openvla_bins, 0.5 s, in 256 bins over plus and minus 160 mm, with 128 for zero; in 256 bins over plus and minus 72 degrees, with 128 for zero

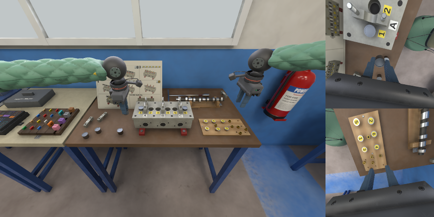R 392 -30 633, 0 77 64, -3 -64 77, 32. L -186 4 623, 0 77 64, 0 64 -77, 27. Base. Head 0 39. Camera 532, 0 -77 -64

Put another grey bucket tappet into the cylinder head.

128 128 128 128 128 128 74 199 77 117 128 128 128 0 128 128 128 128 128
